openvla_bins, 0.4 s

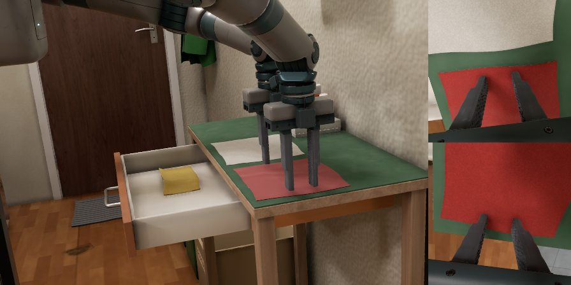R 177 79 1033, 8 96 27, 97 -14 19, 40. L 146 33 1198, 9 96 28, 97 -15 19, 40. Base. Camera 1176, -9 -96 -27

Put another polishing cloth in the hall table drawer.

130 137 131 128 128 128 79 128 137 130 128 128 128 79 128 128 128
